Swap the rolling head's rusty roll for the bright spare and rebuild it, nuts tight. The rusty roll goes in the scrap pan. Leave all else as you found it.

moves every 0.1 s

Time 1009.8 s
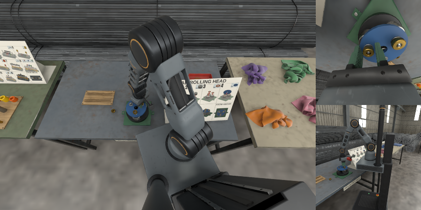C562 R476673345500600500442499419034e500547315 E480563

R500500500500450500500
R500500500500440500500
R500500500500439500500
R500500500500439500500
R500500500500439500500
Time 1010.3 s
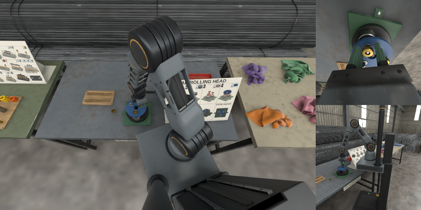C562 R476673345500600500537500407034e499547315 E480563

R500500500500440501500
R500499500500440501500
R500499500500440500500
R500500500500439500500
R500501500500440500500
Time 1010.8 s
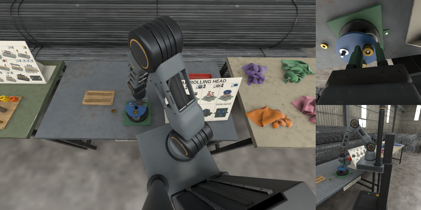C562 R476673345500600500600500503034e499547315 E480563

R501500500500440500500
R500500500500439500500
R500500500500440500500
R500500500500440500500
R500500500500440500500
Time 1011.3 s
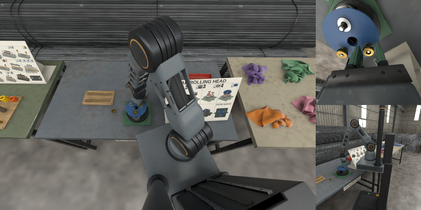C562 R476673345500600500541500591034e499547315 E480563

R500500501500440500500
R500500501500439500500
R500500500500439500500
R500500500500439500500
R500500500500439500500
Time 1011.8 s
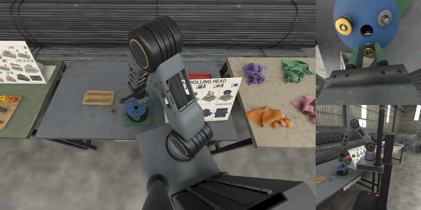C562 R476673345500600500436500577034e499547315 E480563

R500499500500443500466
R500499500500464500500
R500500500500487500500
hold
hold
